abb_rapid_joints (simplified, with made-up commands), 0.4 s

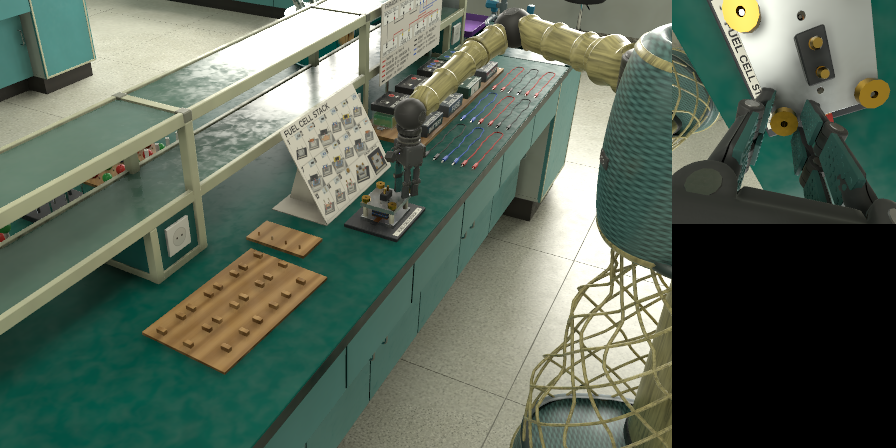R joints 87 64 74 116 81 74 -156, 634 -323 922, 0 0 -100, 49 -87 0, 29. Torso joints 764. Base. Camera 674 1484 1934, 8 -84 -53, -100 -9 0
MoveAbsJ [87.5,63.6,74.1,115.8,80.8,74.2,-155.9], v10, fine, tool0;
g_MoveTo 28.8;
Set_torso [764.1];
Set_base [0.0,0.0,0.0];

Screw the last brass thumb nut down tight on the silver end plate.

MoveAbsJ [87.5,63.6,74.1,115.8,80.9,74.2,-155.9], v10, fine, tool0;
g_MoveTo 16.8;
